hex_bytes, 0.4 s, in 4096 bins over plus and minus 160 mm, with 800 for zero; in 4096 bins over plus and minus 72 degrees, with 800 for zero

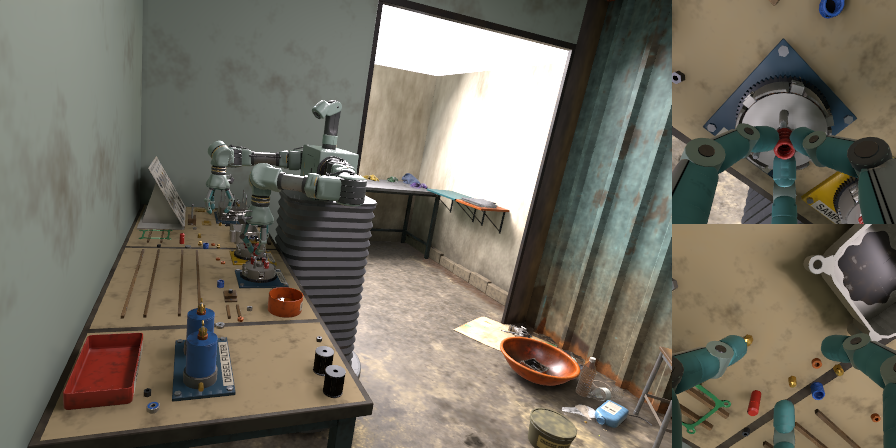R -455 417 1687, 0 100 0, 60 0 -80, 63, tips 0 -40 147, 34 20 147, -34 20 147. L -207 435 1281, 0 100 0, -100 0 -7, 11, tips 0 14 146, 12 -6 146, -12 -6 146. Base. Camera 550, 3 24 97, 99 -13 0

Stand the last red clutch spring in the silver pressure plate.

8008008008008008008DF8008008008008008008008008007FE7FB87B800800800FFF800800800800800800800800800800800800
